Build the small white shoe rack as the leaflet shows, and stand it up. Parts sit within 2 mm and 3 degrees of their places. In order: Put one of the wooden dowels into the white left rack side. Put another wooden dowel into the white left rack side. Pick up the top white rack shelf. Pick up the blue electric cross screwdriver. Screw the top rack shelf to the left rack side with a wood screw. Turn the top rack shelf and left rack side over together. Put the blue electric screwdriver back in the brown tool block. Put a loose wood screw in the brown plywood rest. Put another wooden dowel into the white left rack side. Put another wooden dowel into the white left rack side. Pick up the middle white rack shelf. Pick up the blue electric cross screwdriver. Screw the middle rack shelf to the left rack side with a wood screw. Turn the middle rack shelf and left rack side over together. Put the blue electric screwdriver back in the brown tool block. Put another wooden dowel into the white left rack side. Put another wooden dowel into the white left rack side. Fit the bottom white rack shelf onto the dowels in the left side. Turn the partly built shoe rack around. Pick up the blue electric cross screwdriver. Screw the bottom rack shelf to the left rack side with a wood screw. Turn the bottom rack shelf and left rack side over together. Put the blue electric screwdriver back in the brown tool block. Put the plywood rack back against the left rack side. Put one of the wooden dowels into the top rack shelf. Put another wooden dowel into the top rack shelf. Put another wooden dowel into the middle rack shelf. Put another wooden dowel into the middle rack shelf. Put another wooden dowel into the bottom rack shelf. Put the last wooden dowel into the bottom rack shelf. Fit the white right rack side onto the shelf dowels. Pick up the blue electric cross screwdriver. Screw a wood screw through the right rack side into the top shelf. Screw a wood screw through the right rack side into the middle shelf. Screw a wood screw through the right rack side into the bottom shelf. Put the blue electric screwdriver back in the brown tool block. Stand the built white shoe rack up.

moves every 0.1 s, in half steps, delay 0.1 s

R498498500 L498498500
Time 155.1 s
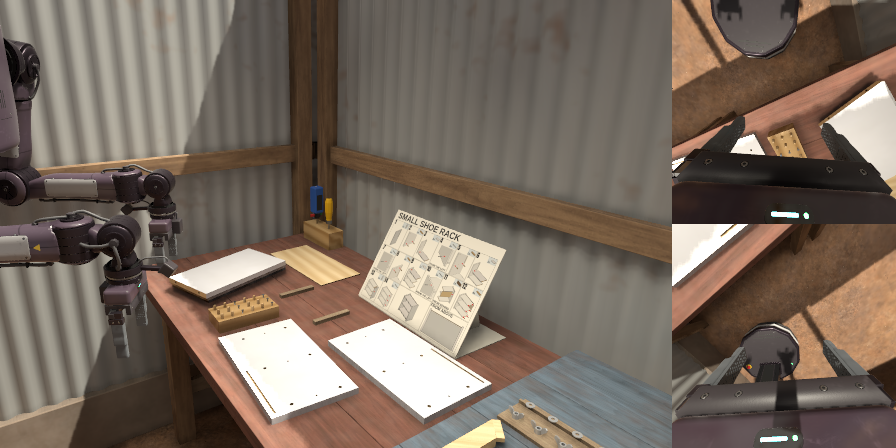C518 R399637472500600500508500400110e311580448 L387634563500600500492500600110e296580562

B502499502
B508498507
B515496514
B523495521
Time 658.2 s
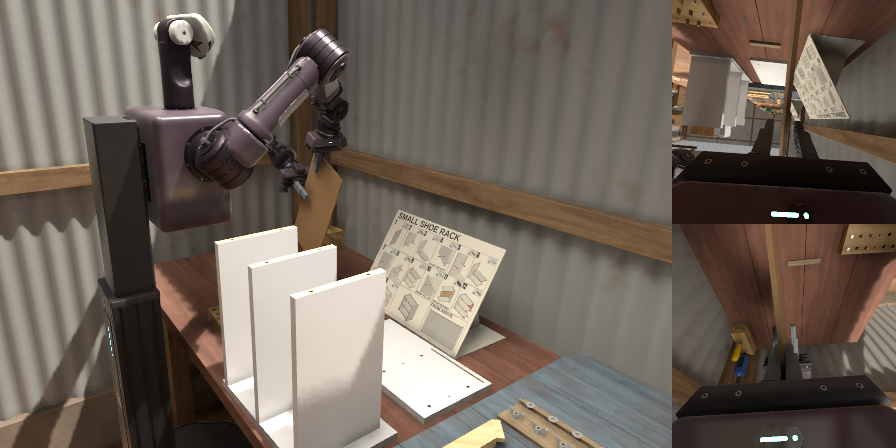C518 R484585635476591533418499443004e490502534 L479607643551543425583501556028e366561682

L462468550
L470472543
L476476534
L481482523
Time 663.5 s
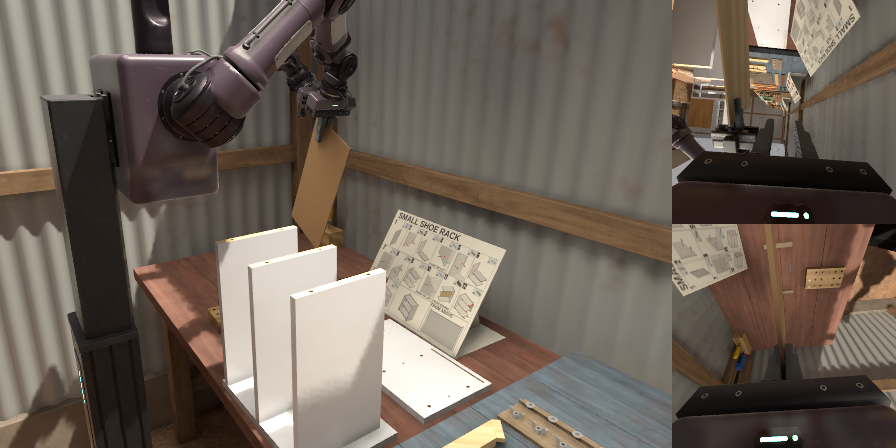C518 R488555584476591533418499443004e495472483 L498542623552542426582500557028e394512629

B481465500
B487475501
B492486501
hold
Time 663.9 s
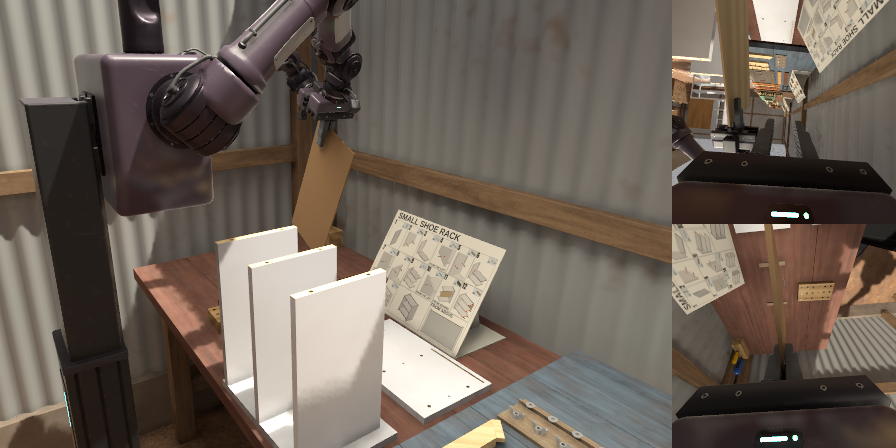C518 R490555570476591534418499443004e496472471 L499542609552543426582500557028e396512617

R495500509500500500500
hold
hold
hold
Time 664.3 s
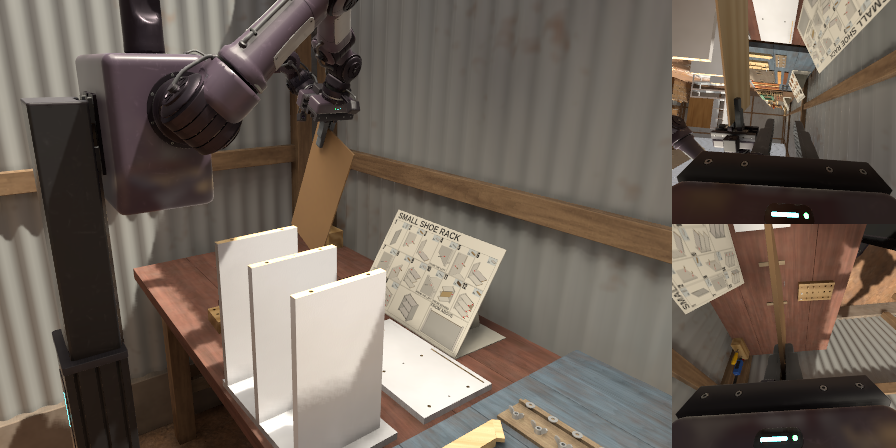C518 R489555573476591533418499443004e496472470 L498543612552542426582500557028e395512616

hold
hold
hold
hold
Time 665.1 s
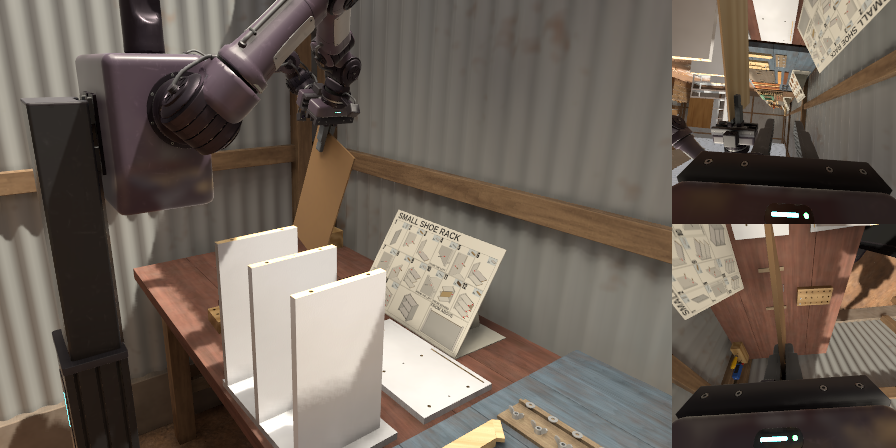C518 R490560567478593530418498443004e496472469 L499542611552542426582500557028e395512616

R508568414479498491500e510510501
R506572414479498493500e524524501
R505574417479496493500e529530502
R506574414479496491500e529534504
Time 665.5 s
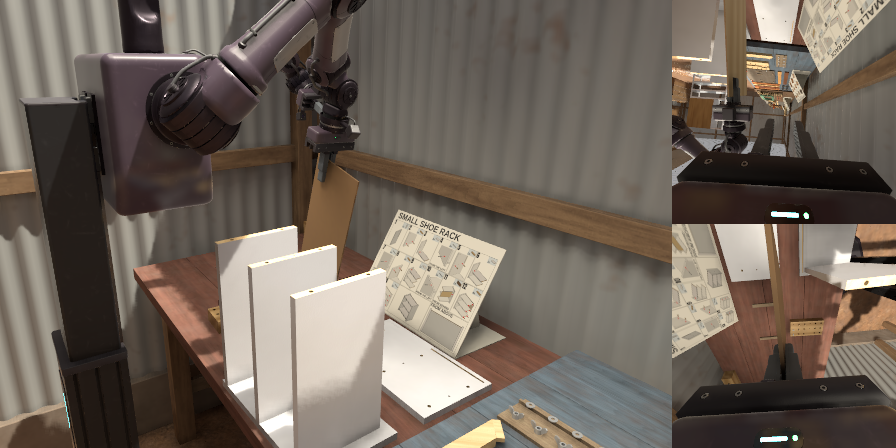C518 R491575549484598515419495442004e499473467 L499542611552542426582500557028e395512616

R506572414479498491500e529538506
R503564421479498493500e527538506
R503556431483498494500e525538507
R501544447487498496500e521536507
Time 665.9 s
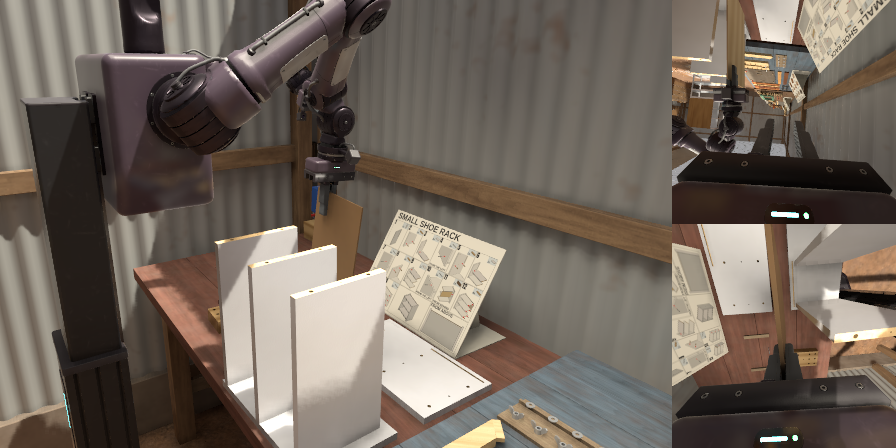C518 R493592530491600497420491441004e506483467 L499542611552542426582500557028e395512616

R497534462490500497500e514526512
R491530477494500499500
R484528486496500499500
R483524490496500501500
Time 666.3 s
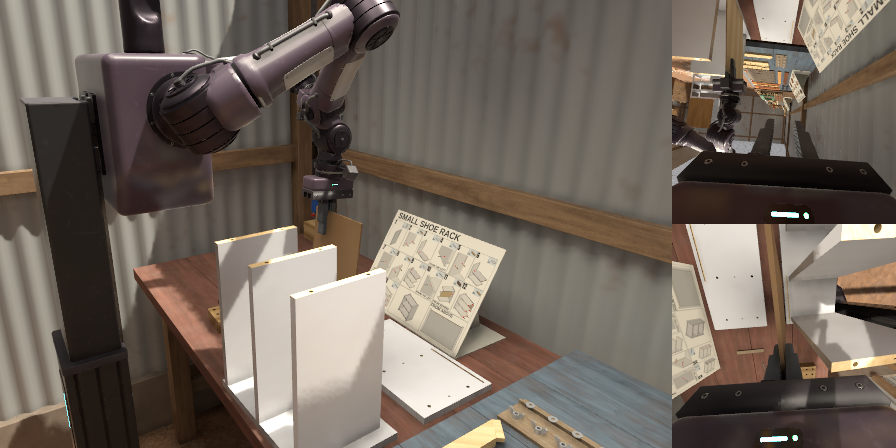C518 R491600525492599492420489441004e509487469 L499542611552542426582500557028e395512616

R487518492
R491510493
hold
hold
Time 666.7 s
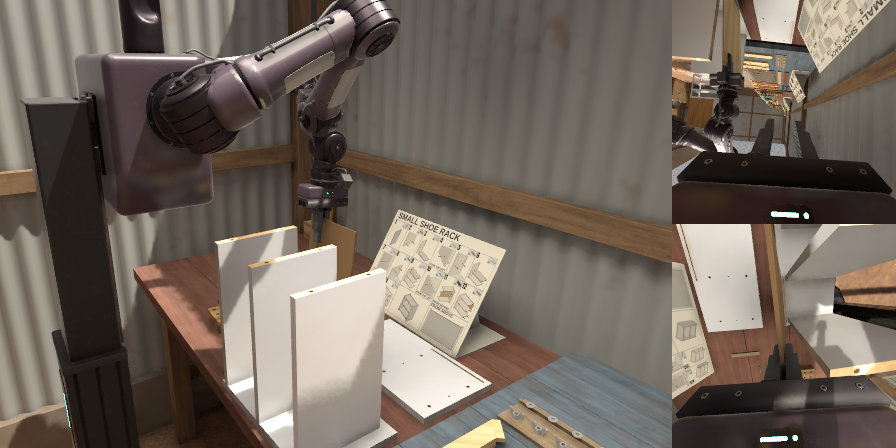C518 R489603524492599491420488441004e509489470 L499542611552542426582500557028e395512616

hold
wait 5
R499504496
R499510496
R499512496
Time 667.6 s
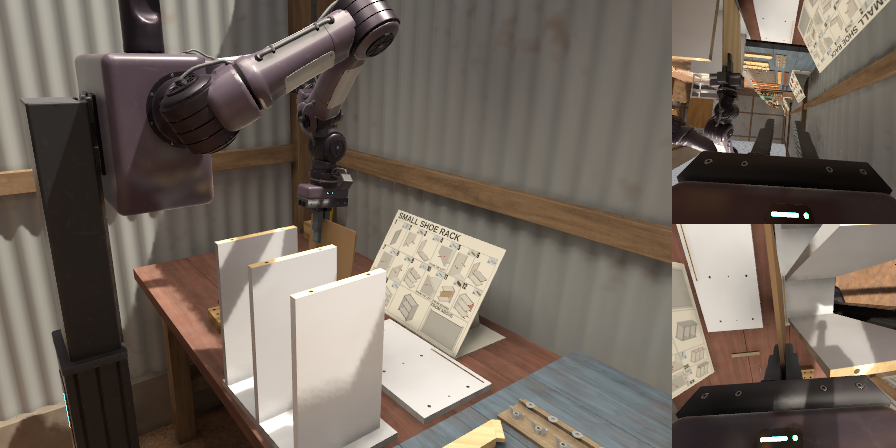C518 R490603524492599491420488441004e509489471 L499542611552542426582500557028e395512616

R500512498498500500500
hold
hold
hold
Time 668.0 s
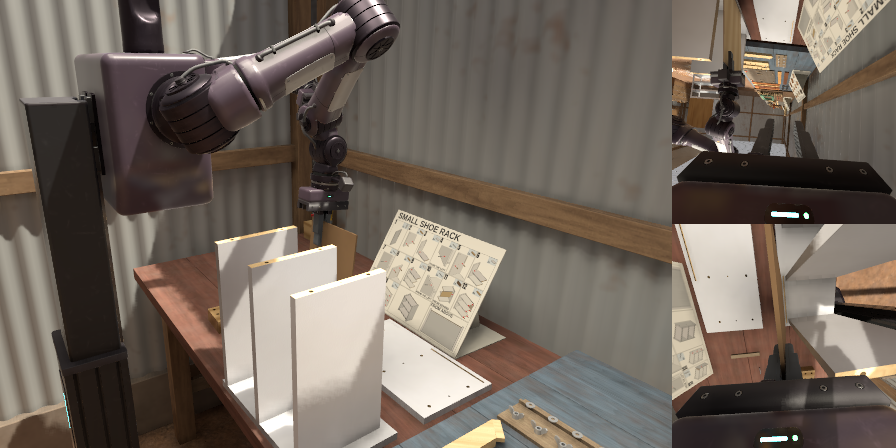C518 R490605525492599491420488441004e509490472 L499542611552542426582500557028e395512616

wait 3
R497508494
hold
R497506494
R499498494
R499488496
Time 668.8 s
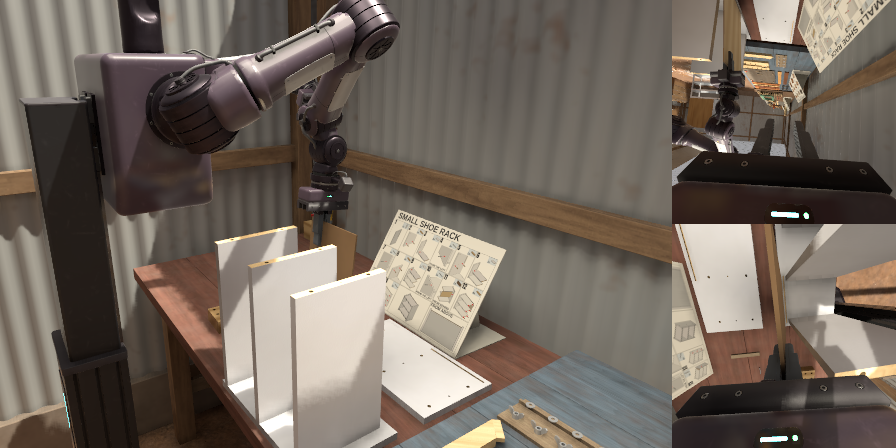C518 R490605524492599491420488441004e509490472 L499542611552542426582500557028e395512616

R501482494498500498500
R501482492495500497500
hold
R497494496
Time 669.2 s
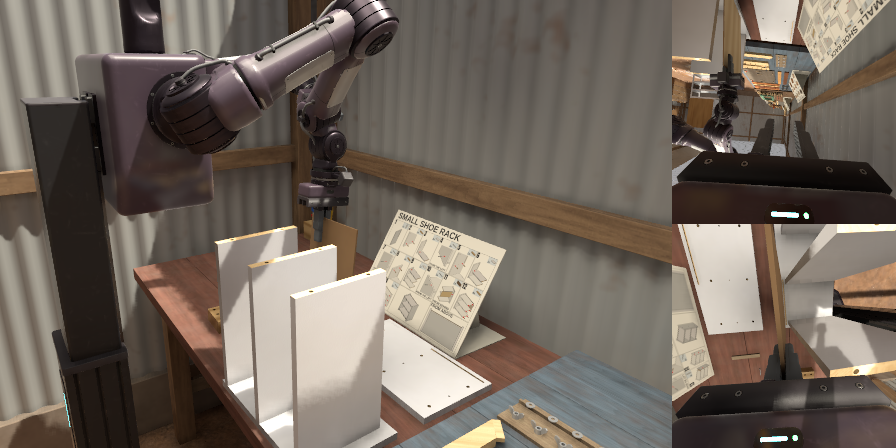C518 R490602524493599489420488441004e508488472 L499542611552542426582500557028e395512616

hold
hold
hold
hold
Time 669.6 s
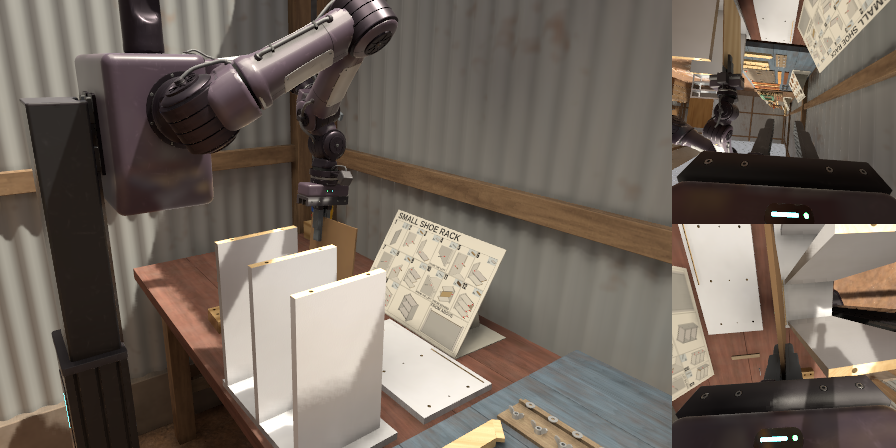C518 R490602524493599489420488441004e508488471 L499542611552542426582500557028e395512616

hold
R499500496
hold
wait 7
R495500493500498500500
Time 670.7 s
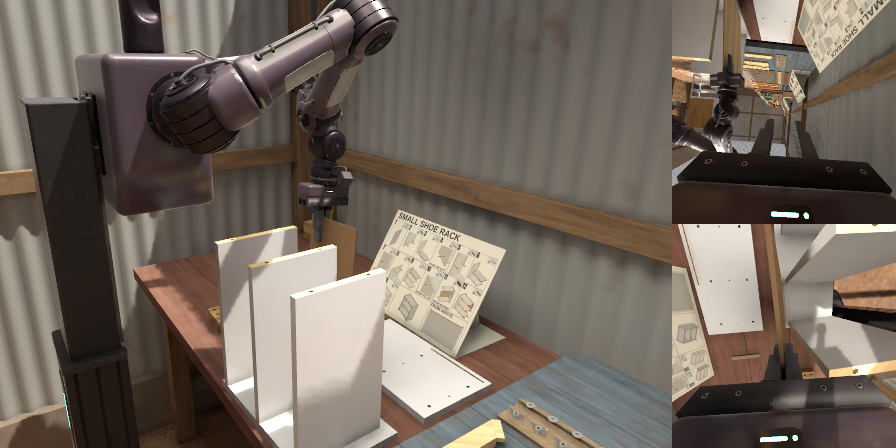C518 R490602524493599489420488441004e508488471 L499542611552542426582500557028e395512616

R490502489502498500500
R488502489
R493504491
R495506495
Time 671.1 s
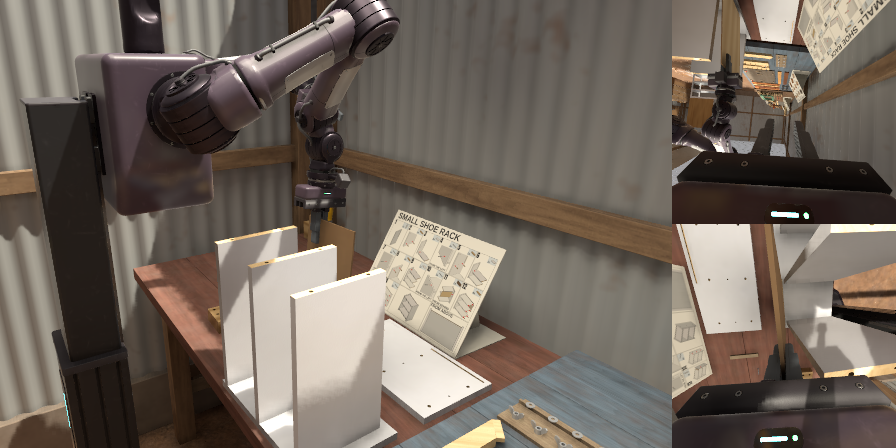C518 R488603522493599490420488441004e509488471 L499542611552542426582500557028e395512616

R497506496
R500504498
R499504496
hold
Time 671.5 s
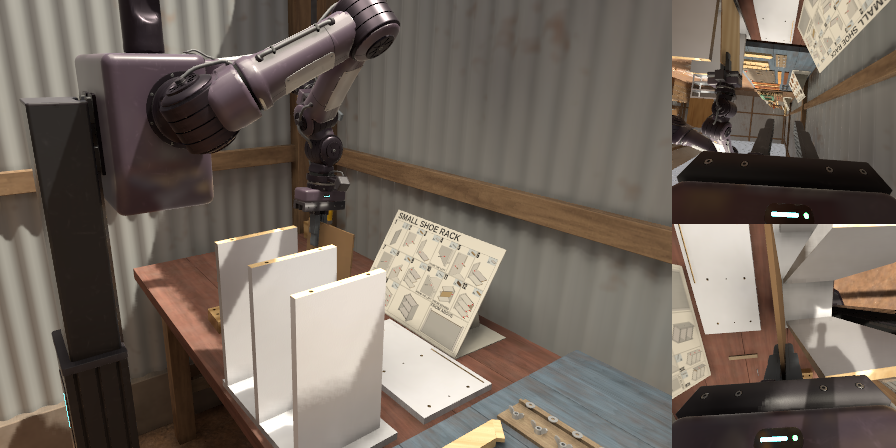C518 R488605522493599490420488441004e509489471 L499542611552542426582500557028e395512616

hold
hold
hold
R502500500
R506502501
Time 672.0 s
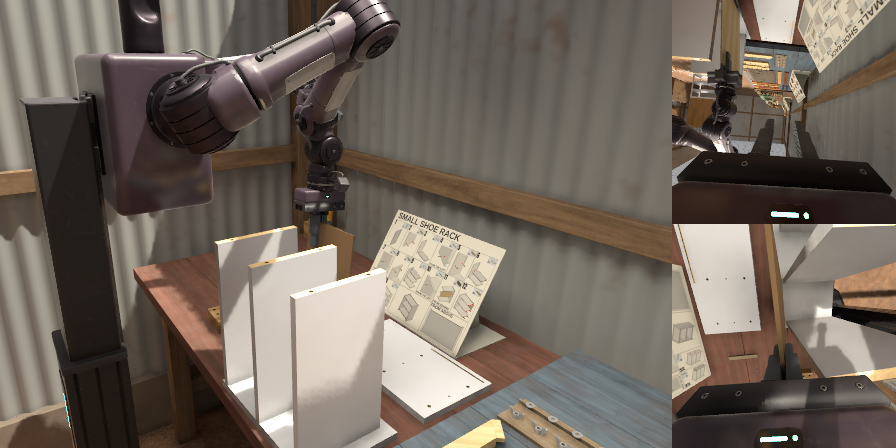C518 R488605523493599490420488441004e509490471 L499542611552542426582500557028e395512616

R508502501
R508504503
R508504503
R506506503e506514503
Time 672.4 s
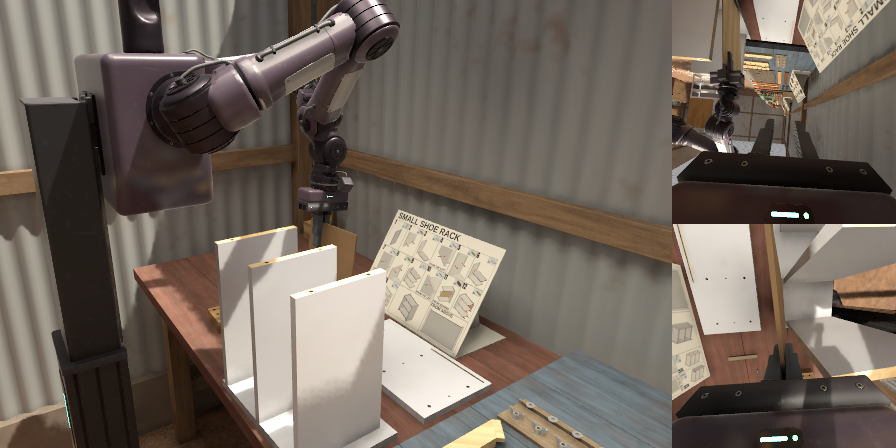C518 R490605523491599489421486441004e509490472 L499542611552542426582500557028e395512616

R500504500e508518501
R494500497503500495500e508512497
R489500493505500493500
R485498494
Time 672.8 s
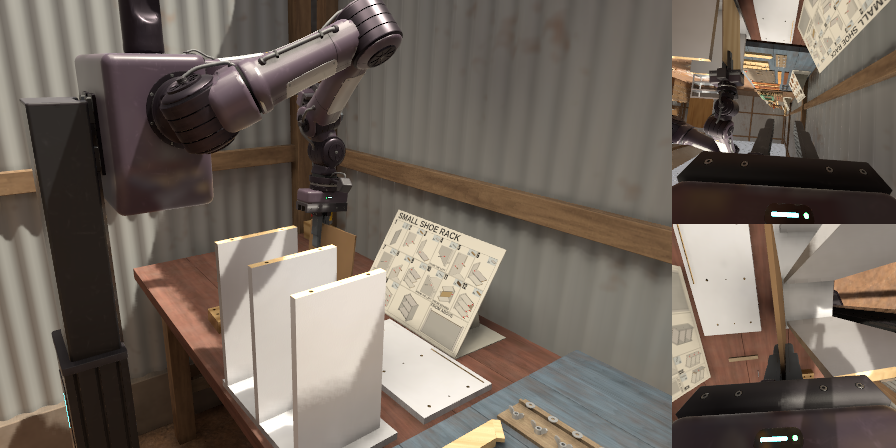C518 R489606523493599488420487441004e511493472 L499542611552542426582500557028e395512616

R485498494505498495500
R485496492
R487498492506500497500
R488498488506500497500
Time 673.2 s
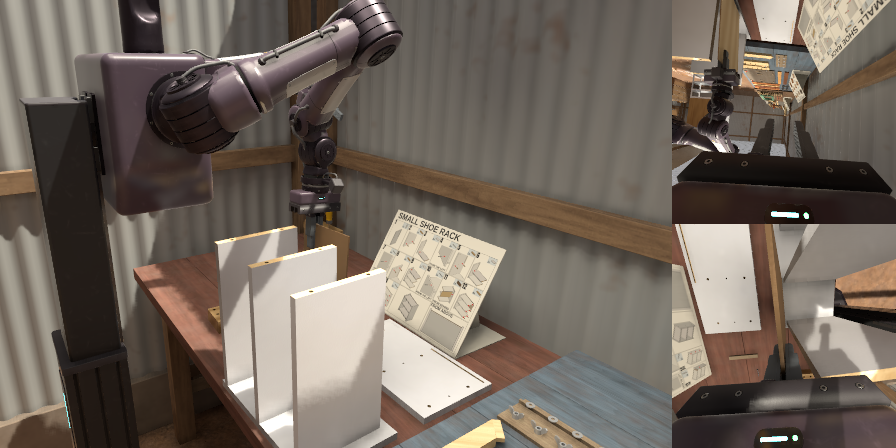C518 R485606522496600492420492441004e511492471 L499542611552542426582500557028e395512616

R490498485506500497500
R490498483505500495500
R492498483505500495500
R491500481506498497500
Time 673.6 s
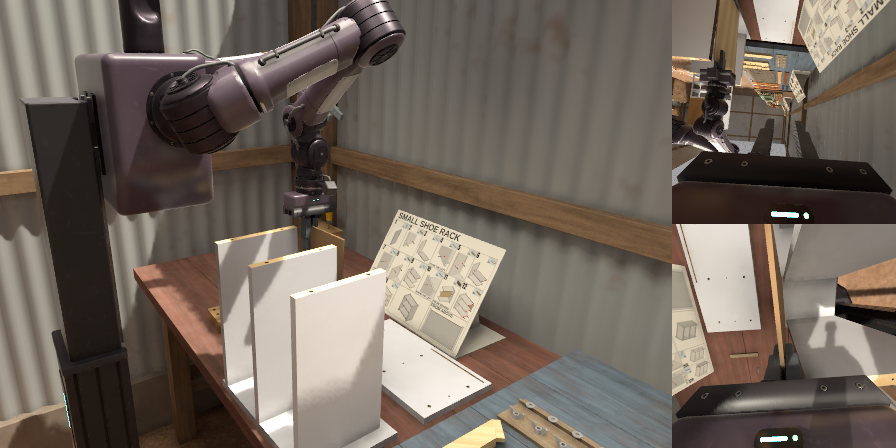C518 R484606520498600495420496441004e511492469 L499542611552542426582500557028e395512616

R491500481506498497500
R492500483505500495500
R496500488
R499500494
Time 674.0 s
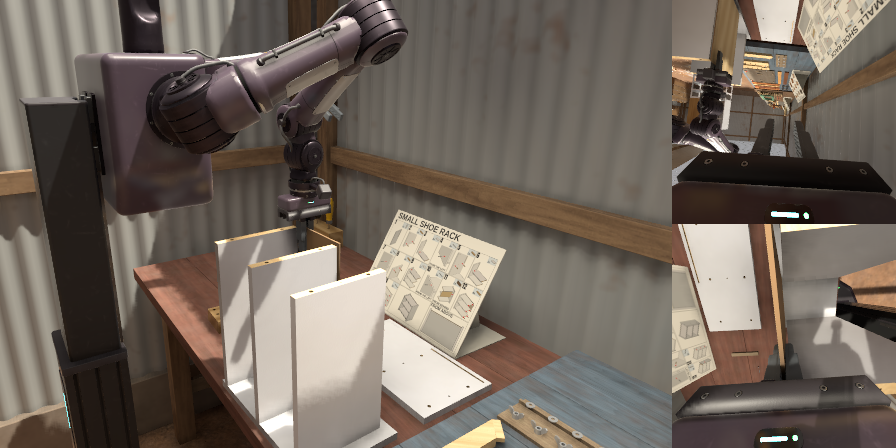C518 R482606516501600499420500441004e512492466 L499542611552542426582500557028e395512616

hold
hold
hold
R500498498
hold
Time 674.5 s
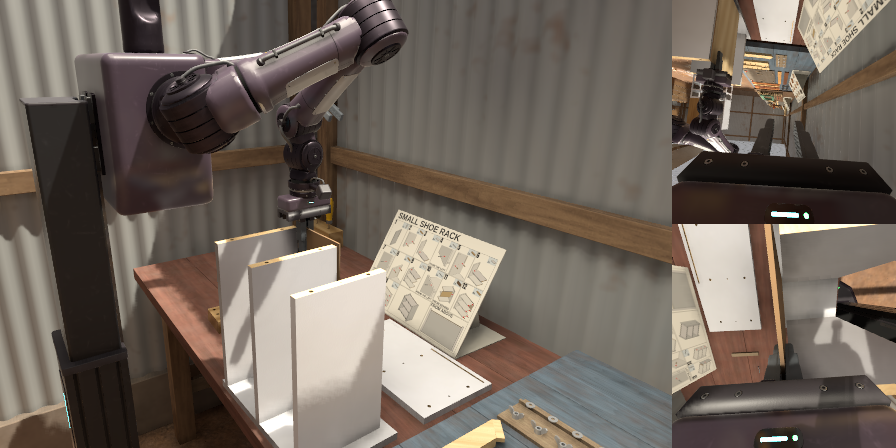C518 R482606516501600499420500441004e512492465 L499542611552542426582500557028e395512616

hold
R499498496502500500510
R499498496502500500505
R500492498
R500480498
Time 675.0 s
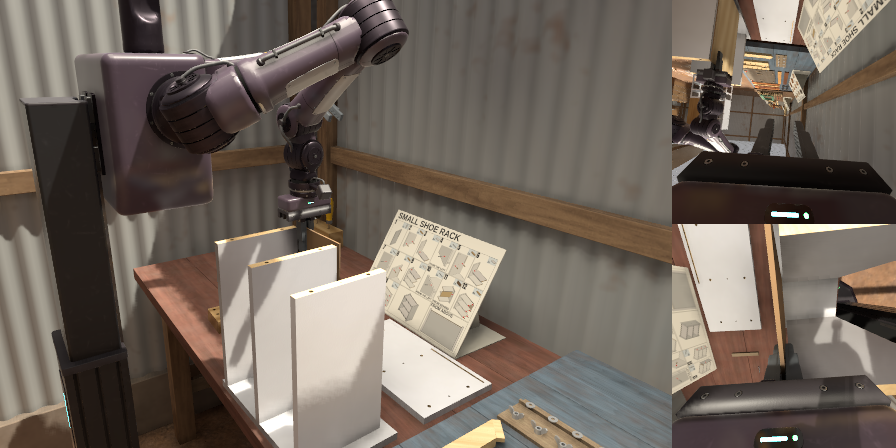C518 R482605516501600500420500441012e512491465 L499542611552542426582500557028e395512616

R497470496
R497468496
R499470496
R500474498
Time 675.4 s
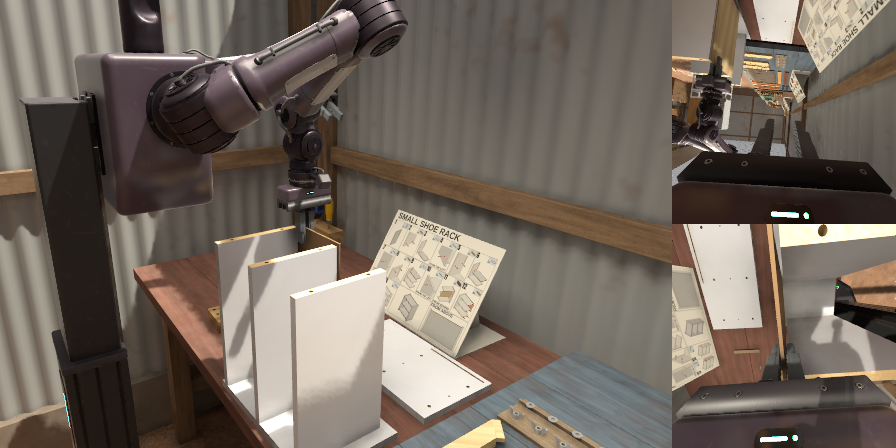C518 R482599516501600500420501441007e511488461 L499542611552542426582500557028e395512616

R500480498
R500484498
R499488496
R499490496
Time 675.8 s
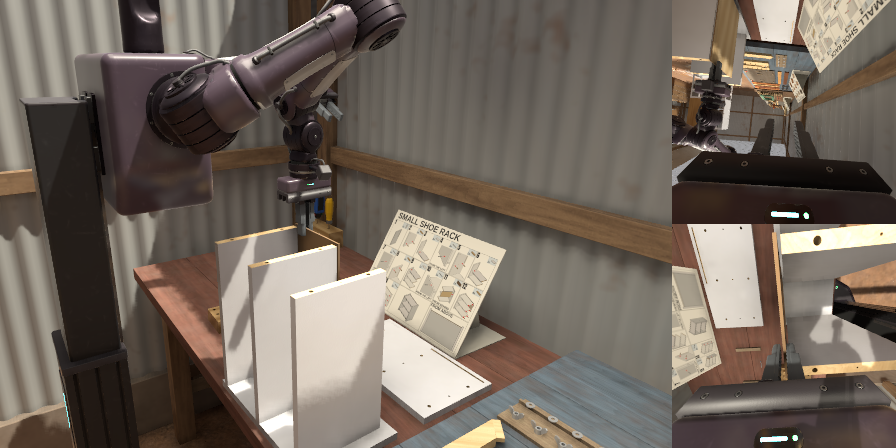C518 R482595516501600500420500441007e510486460 L499542611552542426582500557028e395512616

R499492496
R497492496
R498490498
R500490498
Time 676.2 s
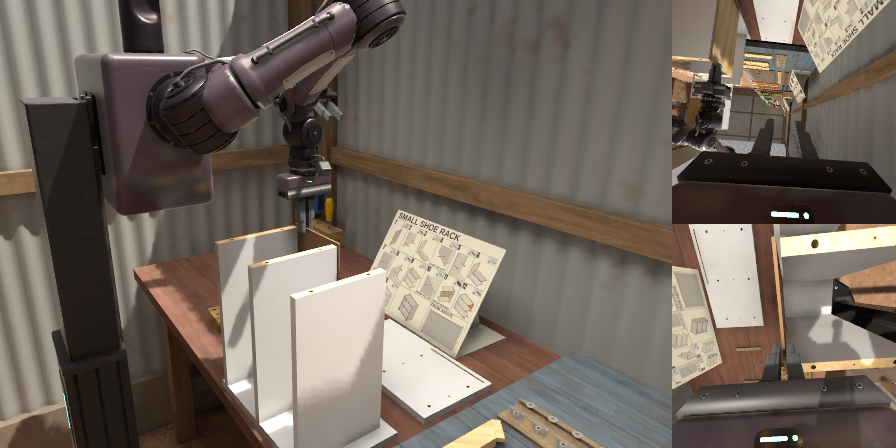C518 R482593516501600500420501441007e510485459 L499542611552542426582500557028e395512616

R499492496
R499492496
R500492498
R500492498
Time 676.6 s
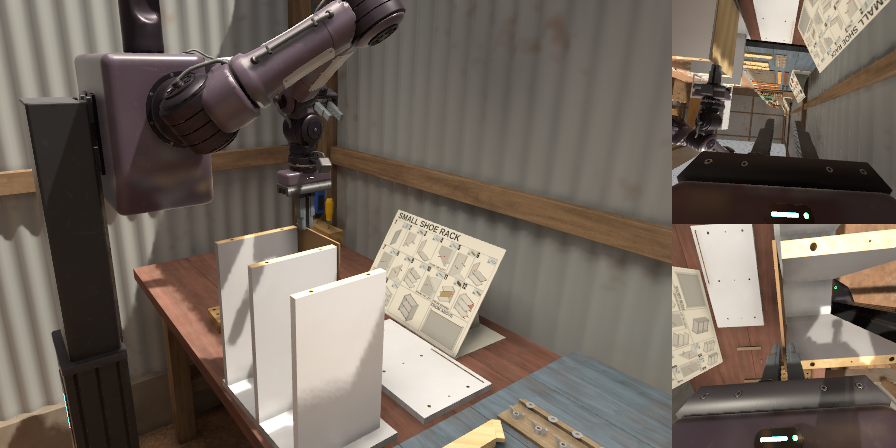C518 R482592516501600500420501441007e509485458 L499542611552542426582500557028e395512616

R497490496
R497490496
R499486496e490488499
R499474496e489484493
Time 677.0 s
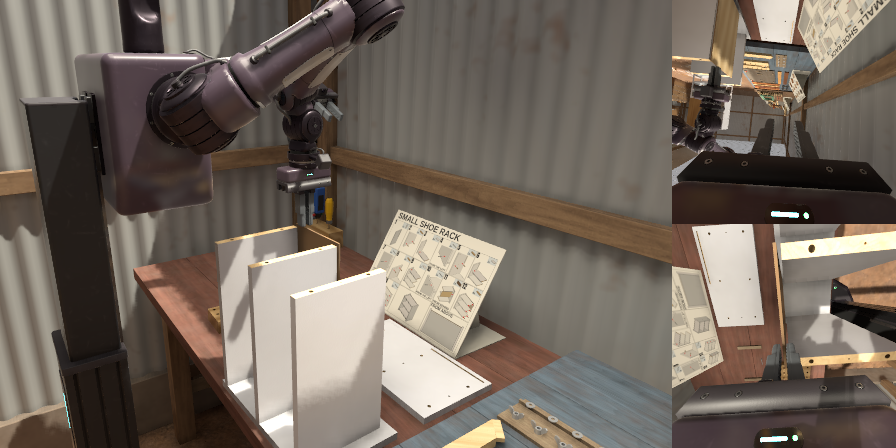C518 R482590516501600500420500441007e509484457 L499542611552542426582500557028e395512616

R497466496
R499466496
R499474496
hold
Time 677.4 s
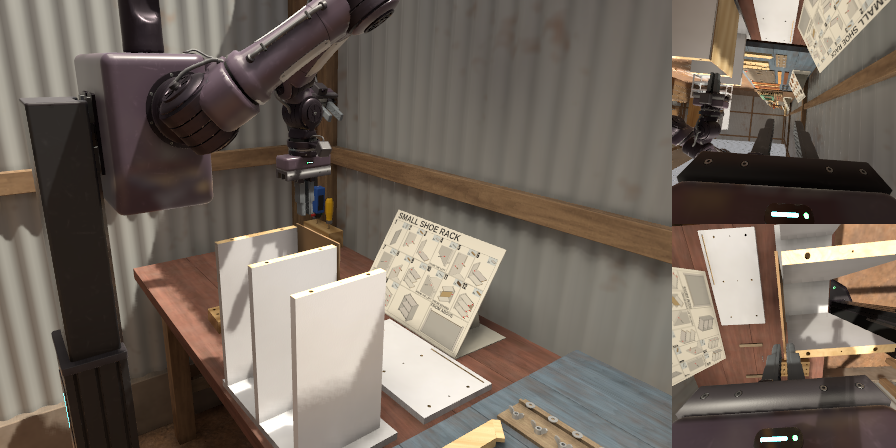C518 R482583516501600500420501441007e507480454 L499542611552542426582500557028e395512616

hold
hold
R500498498
hold
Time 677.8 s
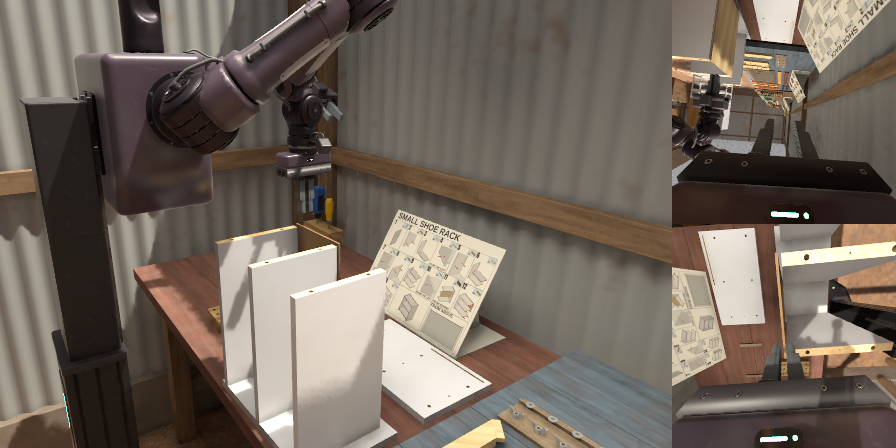C518 R482583516501600500420500441007e507480454 L499542611552542426582500557028e395512616

hold
hold
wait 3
B494500500
B484500500
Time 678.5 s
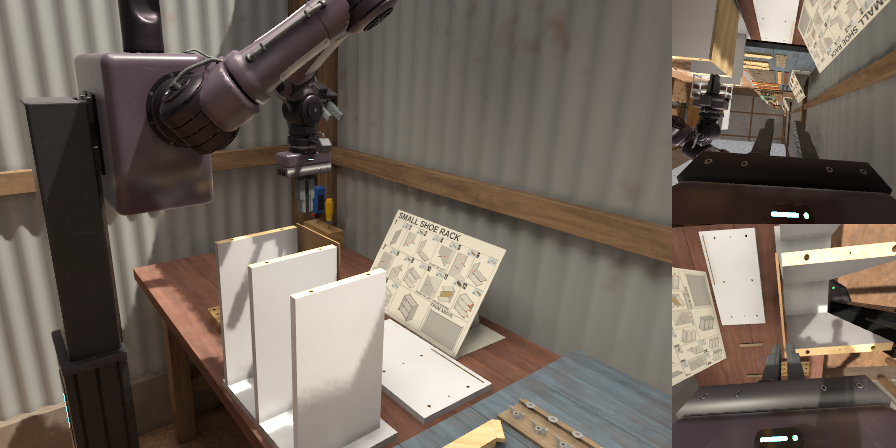C518 R482583516501600500420500441007e506480453 L499542611552542426582500557028e394512615

B471500500
B460500500
B450500500
B443500500
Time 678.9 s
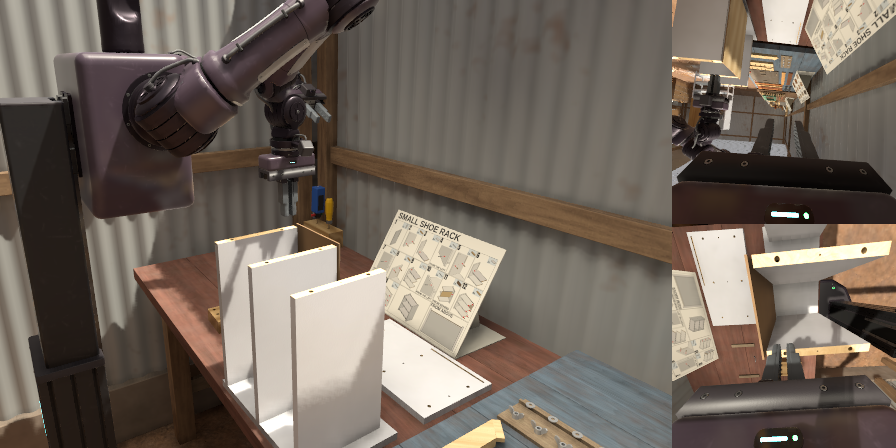C518 R471583509501600500420500441007e497479447 L488542603552543426582500557028e385512610

B438500500
B437500499
B437500499
B440500500
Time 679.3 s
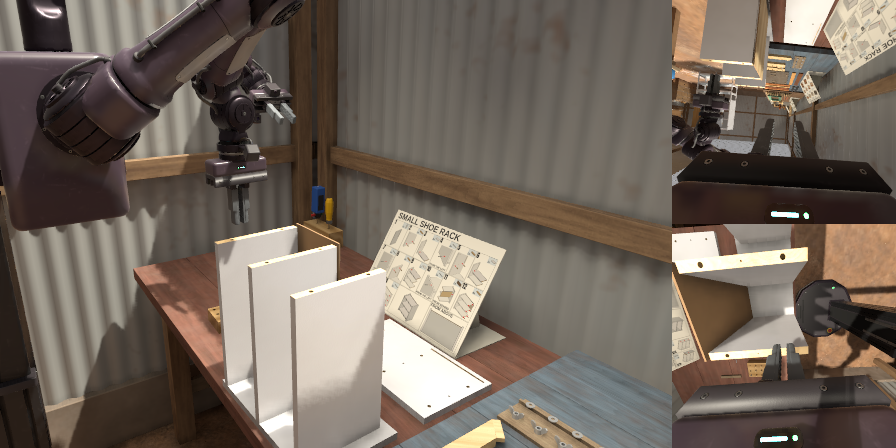C518 R445582491501600500419501441007e470480428 L462542585552542426582500557028e359512590

B445500501
B453501500
B462501500
B473500500
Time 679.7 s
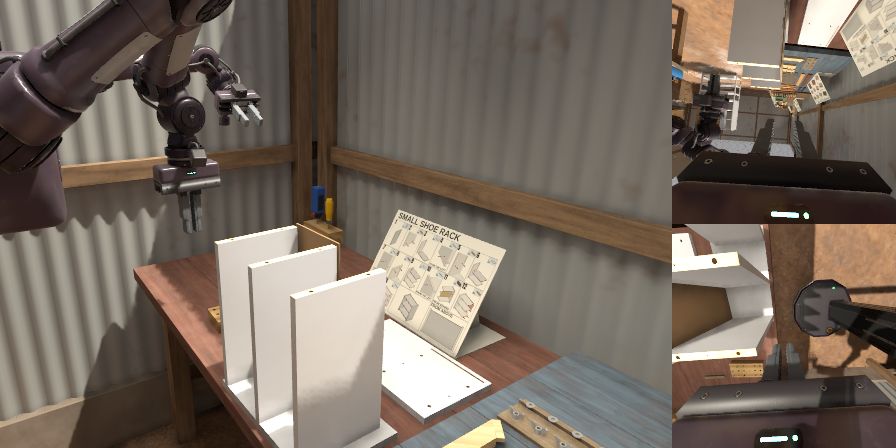C518 R428582479501600500419501441007e455480418 L445542574552542426582500557028e344512581

B485500500
B495498500
B500490500
B501479500
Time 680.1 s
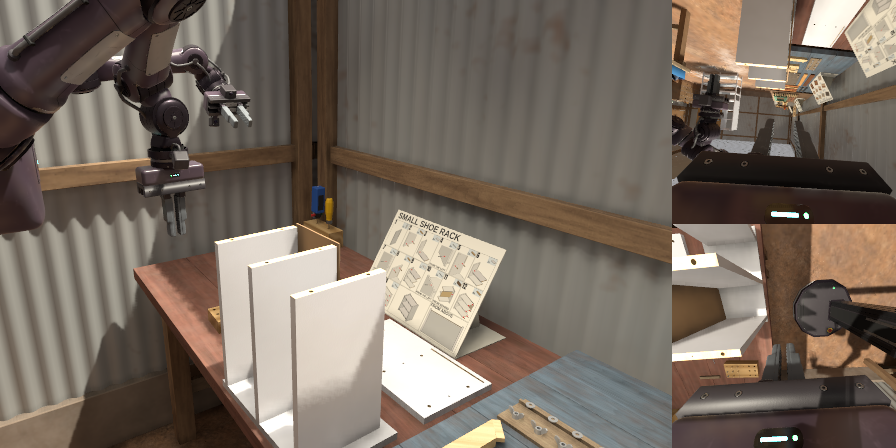C518 R424582477501600500419500441007e449480414 L441542571552542426582500557028e339511576

B501469500
B500459500
B499451500
R499500494500500500500 B499445500
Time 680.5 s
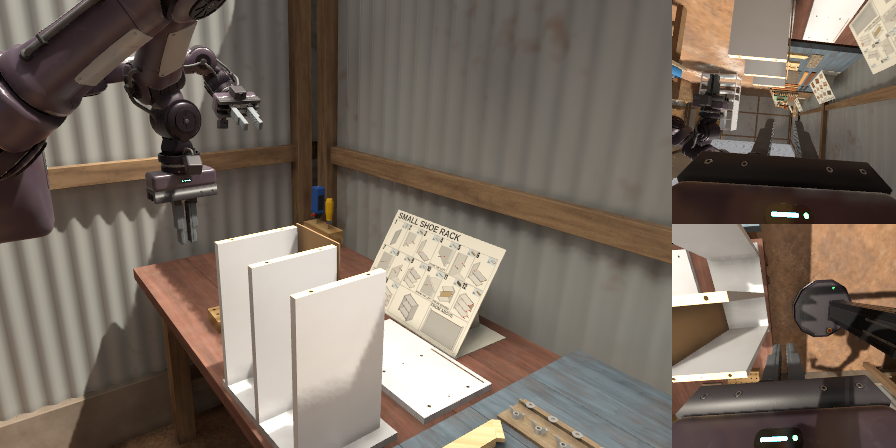C518 R435582461501600500420501441007e460480398 L452542556552542426582500557028e348512561

R500500500 B500441500
B500439500
B500439500
B500441500
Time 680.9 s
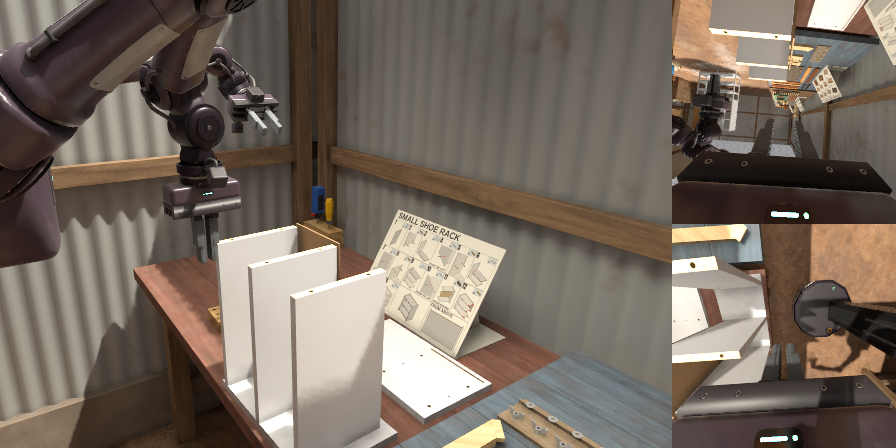C518 R450583440501600499420500441007e474480377 L467542534552542426582500557028e363512539

B500445500
B500452500
B500460500
B500469500
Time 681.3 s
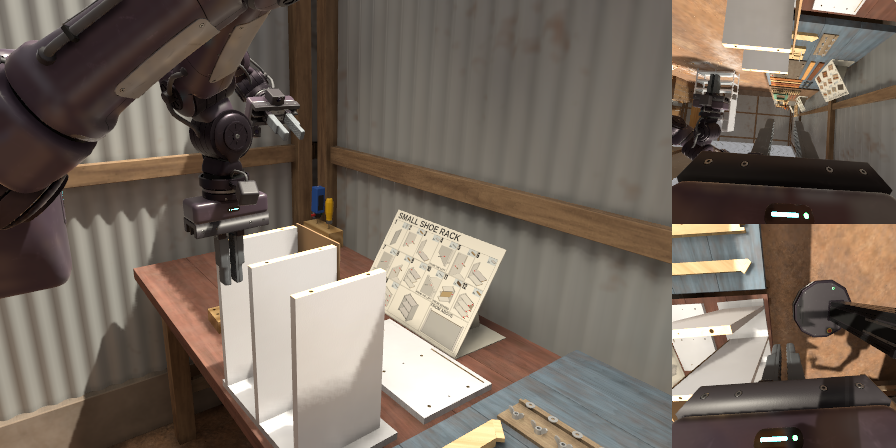C518 R463583421501600500420500441007e487480359 L479542515552543426582500557028e375512521

B500480500
B500491500
B504498500
B511501500
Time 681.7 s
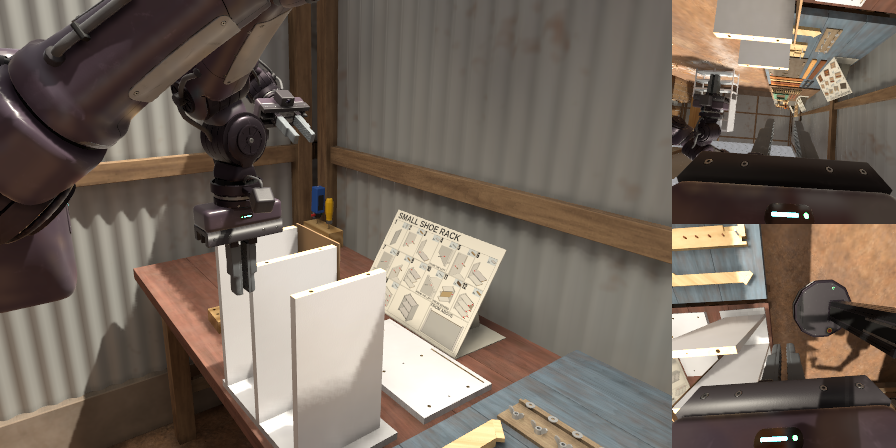C518 R466583417501600500420500441007e490480355 L483542511552543426582500557028e379512517

B521501500
B529500500
B536500500
B540500501
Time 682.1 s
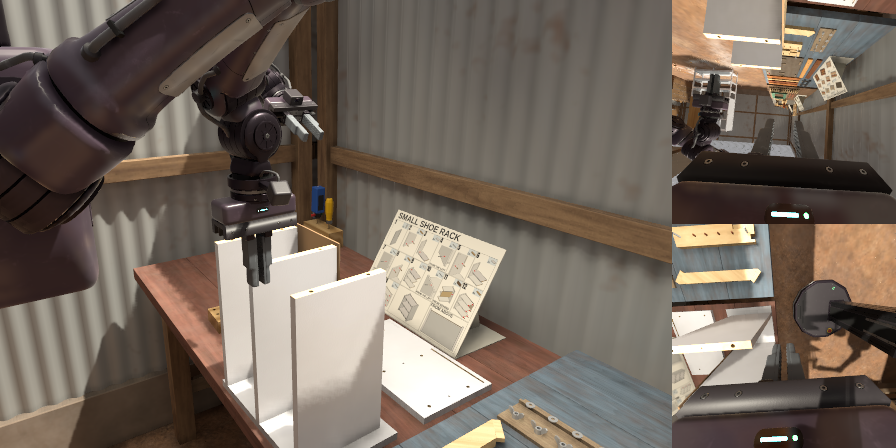C518 R475583425501600499420500441007e500480362 L492542519552542426582500557028e389511524

B542500501
B541499501
B537500500
B532500500
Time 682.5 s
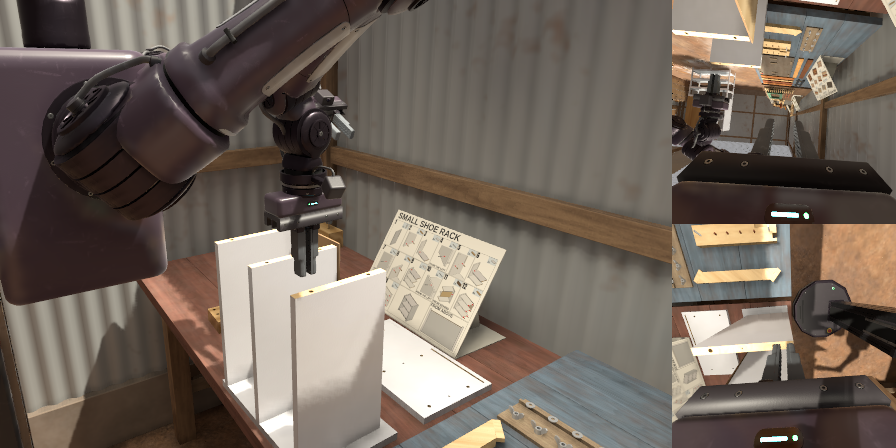C518 R490583435501600499420500440007e515480372 L507542529552542426582500557028e403512534

B525500500
B517500500
B508500500
hold
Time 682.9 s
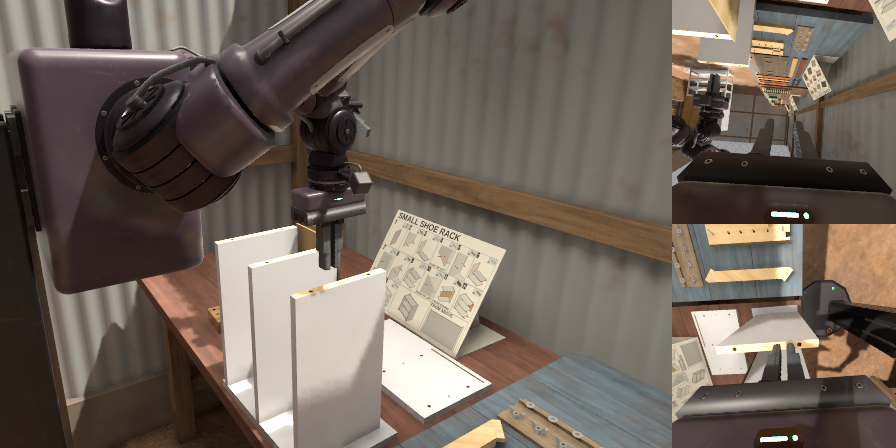C518 R497583439501600499420500440007e521480376 L514542534552542426582500557028e408512538

hold
hold
hold
hold
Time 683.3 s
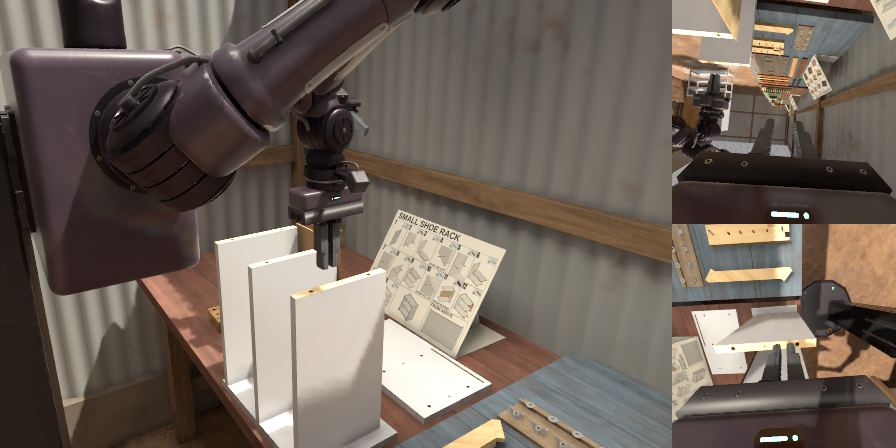C518 R496582439501600499420501440007e521480377 L512542533552542426582500557028e409512538

hold
hold
hold
hold
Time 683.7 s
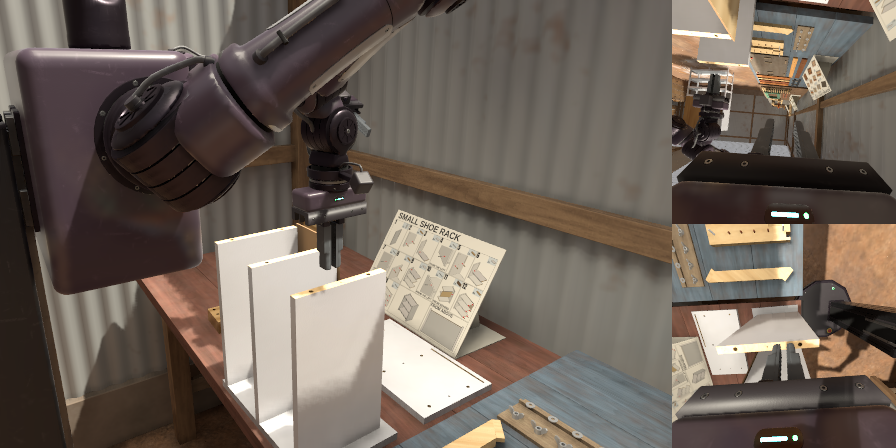C518 R497583439501600499420500440007e521480377 L513542534552542426582500557028e409512538

L475536506511500505492
L452578519520502511500
L437602529524502515500
L432614532527502517500
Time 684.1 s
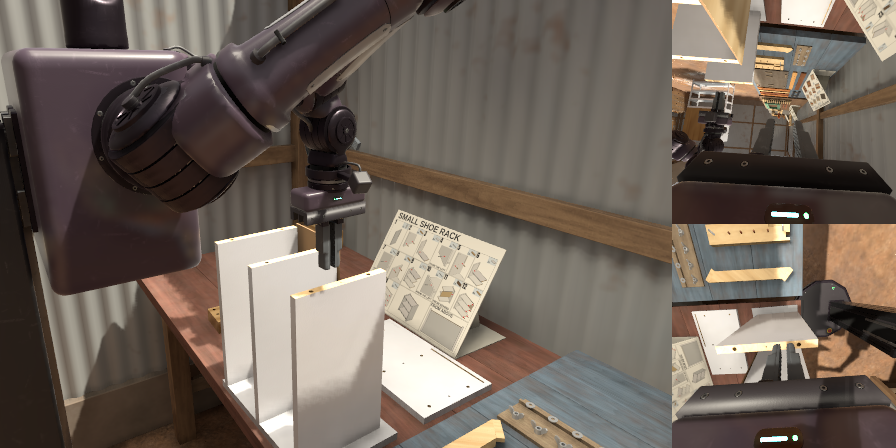C518 R497583439501600499420500440007e521480377 L504556538548555431582499557020e405512539

L426618532527500519500
L426616532527500519500
L426616532529502518500
L426616532529502518500
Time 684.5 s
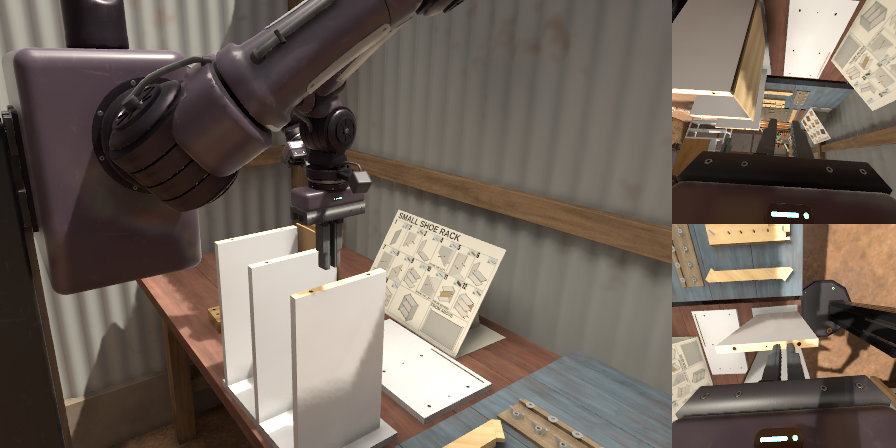C518 R496583439501600499420500440007e521480377 L488583546539573444583498556020e398515540

L428616532529500518500
L428616534527500519500e488514504
L424616535527500519500
L426612536529500518500
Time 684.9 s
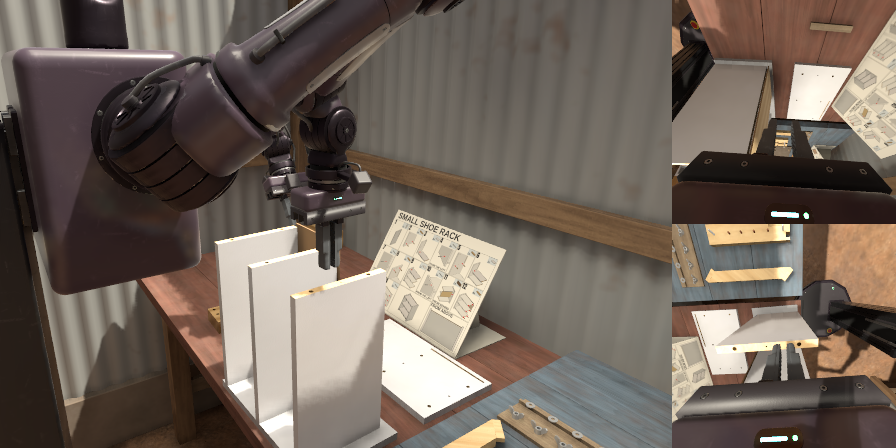C518 R497583439501600499420500440007e521480377 L472609554528588460583499555020e394519540

L426612534529502518500
L426612534529502518500
L426612536529500518500
L426610536527500519500
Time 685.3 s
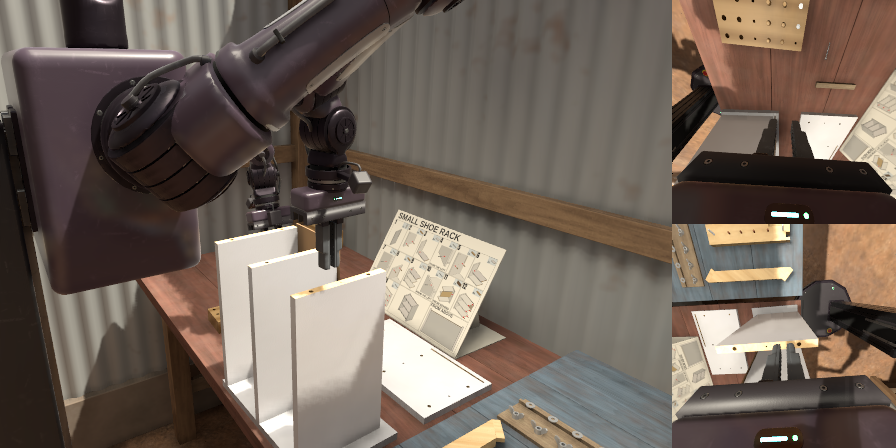C518 R496583439501600499420500440007e521480377 L458631562516596477584499554020e393523541

L432600534525500517500e512550498
L439590529524500515500e510550497
L451572523520500511500
L462554515515502508500
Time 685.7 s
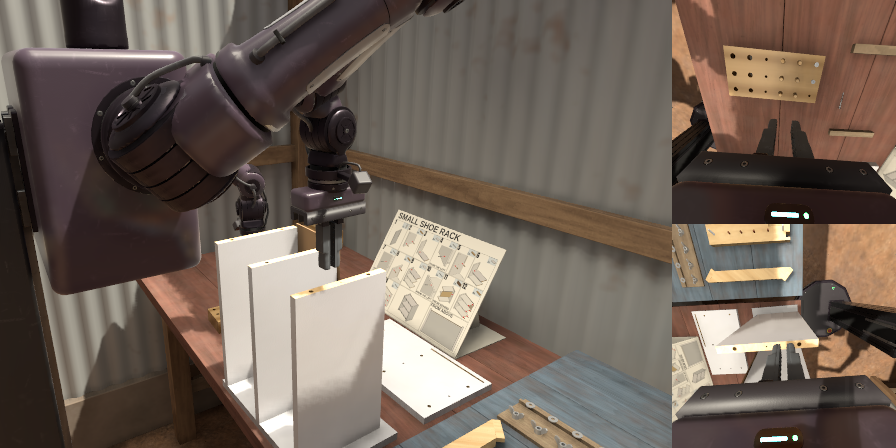C518 R496583439501600499420500440007e521480377 L443655570503600496584500554020e395534540

L477542507509500505500
L492536501505500503500
L500530500
L500524498
